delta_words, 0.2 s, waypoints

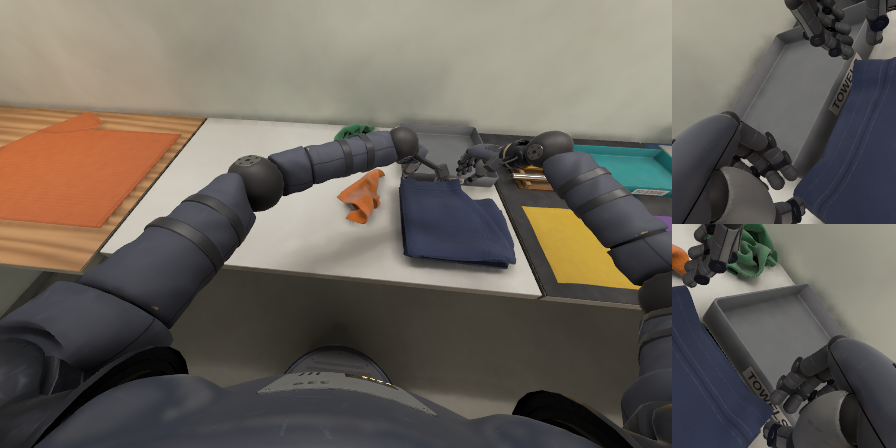R 390 466 513, 1 99 14, -33 -13 93, 14, tips 15 33 124, 21 61 126, 4 61 125, -12 62 121, -28 64 109. L 223 468 527, 2 98 20, -65 17 -74, 14, tips 15 -32 125, 21 -61 125, 4 -61 125, -13 -62 121, -27 -64 109. Base. Head 6 54. Camera 563, 0 81 58, 100 0 0

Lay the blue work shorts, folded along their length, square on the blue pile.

R down 13 away 1 tipnear 3 close 1t500500500i500500500m500500500r500500500l500500500 L right 1 down 12 away 1 tipnear 3 tipleft 1 open 1t500500500i500500500m500500499r500500500l500500500
